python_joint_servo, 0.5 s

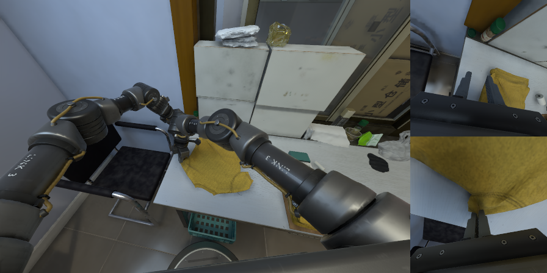R joints 84 -22 -133 37 -50 34 52, 581 86 16, -7 16 -98, -93 -37 1, 4. L joints 87 10 -98 49 -51 8 -60, 749 73 137, 34 -39 -85, -27 -91 31, 32. Torso joints 701. Base. Camera 130 -8 649, 70 -7 -71, -9 -100 0
right.servo_j([1.471, -0.380, -2.313, 0.644, -0.876, 0.602, 0.899])
right.gripper.move(0.004)
left.servo_j([1.520, 0.179, -1.711, 0.862, -0.882, 0.135, -1.044])
left.gripper.move(0.032)
torso.move(0.701)
base.move(0.000, 0.000, 0.000)

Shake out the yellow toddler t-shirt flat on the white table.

right.servo_j([1.523, -0.256, -2.148, 0.921, -0.879, 0.344, 0.876])
right.gripper.move(0.001)
left.servo_j([1.474, 0.170, -1.560, 0.818, -0.974, 0.044, -1.149])
